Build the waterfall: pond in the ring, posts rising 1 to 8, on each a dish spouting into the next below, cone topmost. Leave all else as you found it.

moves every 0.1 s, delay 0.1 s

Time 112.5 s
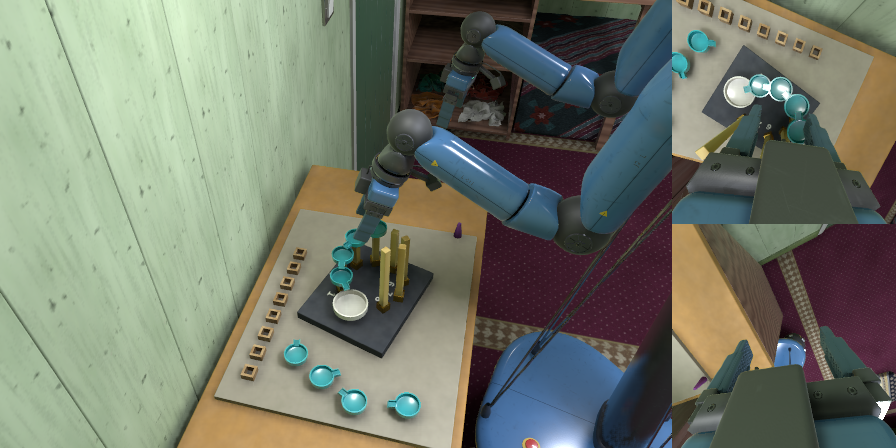C544 R568699557485598508546500589094e646664519 L509692447466594504510500600060e599665420

L485507453500503500500
L488508453500504501500
L494510452499504500500
L501511452499503500500
L509511453500503500500
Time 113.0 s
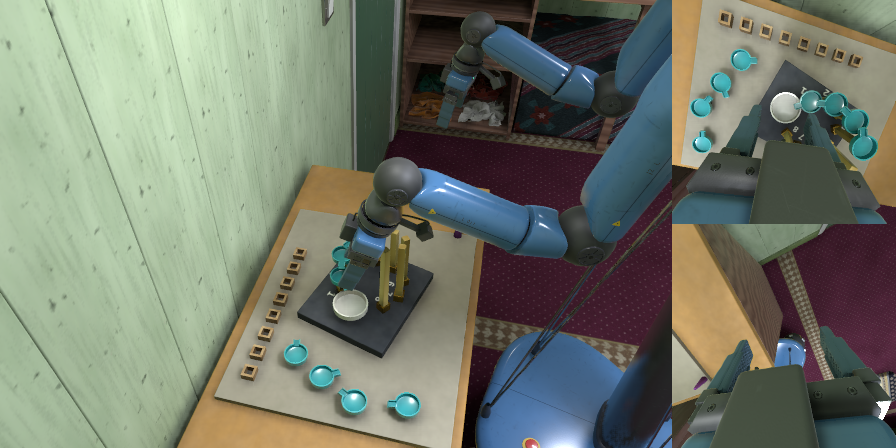C544 R568699557485598508546500589094e646664519 L503696421467594506517500599060e598665414

L517511455500503500500
L524511458499503501500
L529511461499503501500
L530513462500503500500
L529516463500503499500
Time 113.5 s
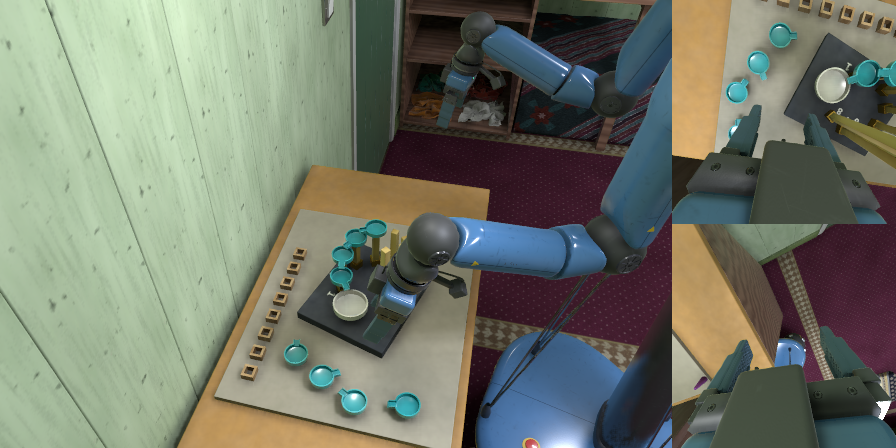C544 R568699557485598508546500589094e646664519 L516702398466594508523500597060e609667411

L525521464499503500500
L520526465499503500500
L512530469499503500500
L504531475500503500500
L499526482500503500500
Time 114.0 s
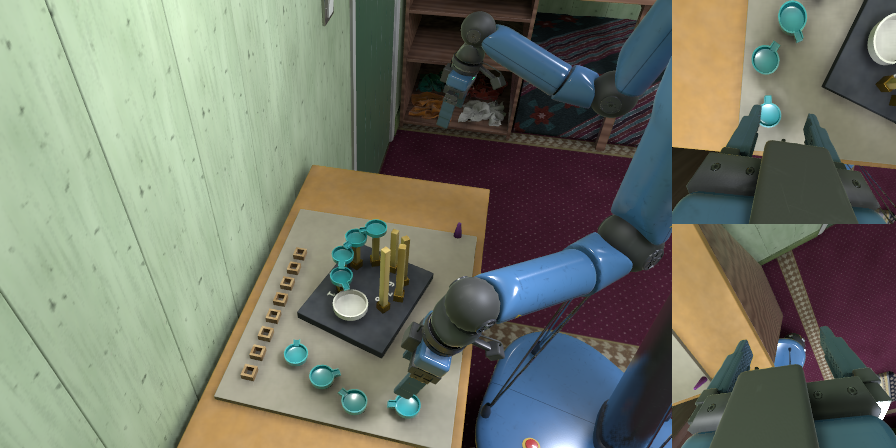C544 R568699557484598508546500589094e646664519 L527716380467594510529500596060e617667412

L497518489
L498509495499501500500
hold
L500499500
L500499500
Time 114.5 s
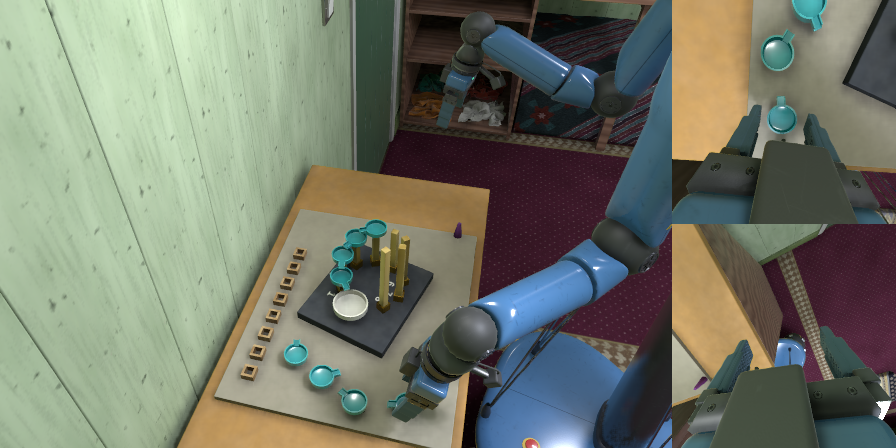C544 R568699557485598508546500589094e646664519 L526723376467594511532500595060e614667411

L500500500
L500504500
L500509500500501499500
L500513500
L500513500500501500500
